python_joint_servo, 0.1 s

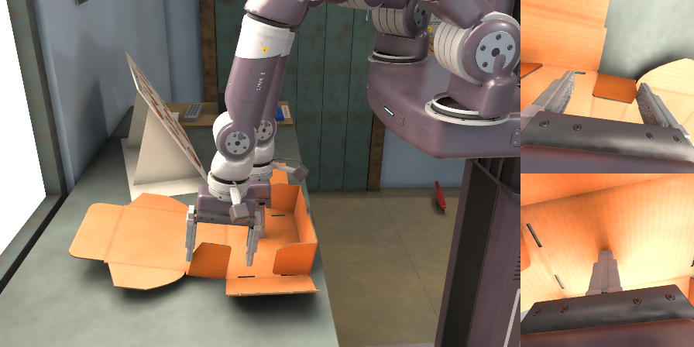R joints -36 66 6 91 12 15 24, 398 71 15, -1 6 -100, -1 100 6, 0. L joints 3 41 36 86 3 9 -96, 472 211 58, 15 0 -99, 99 0 15, 94. Torso joints 784. Base. Camera 448 990 574, -6 -90 -42, -100 6 -1
right.servo_j([-0.627, 1.153, 0.107, 1.588, 0.204, 0.266, 0.418])
right.gripper.move(0.000)
left.servo_j([0.057, 0.721, 0.626, 1.499, 0.046, 0.149, -1.670])
left.gripper.move(0.094)
torso.move(0.784)
base.move(0.000, 0.000, 0.000)

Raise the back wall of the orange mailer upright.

right.servo_j([-0.625, 1.169, 0.110, 1.575, 0.214, 0.262, 0.407])
left.servo_j([0.058, 0.668, 0.614, 1.551, 0.028, 0.237, -1.652])
left.gripper.move(0.093)
torso.move(0.783)
